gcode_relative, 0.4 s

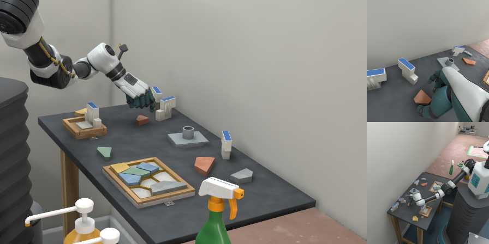R 630 -245 58, 34 -4 -94, -10 -99 0, 41, tips 15 8 124, 15 85 126, 6 43 74, -10 40 66, -21 39 60. Camera -1172 -1013 764, 88 30 -36, 34 -94 4

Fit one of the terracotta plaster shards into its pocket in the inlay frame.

G91 G1 X3.0 Y1.5 Z-5.8 A0.0 B0.0 C0.0 S40.7
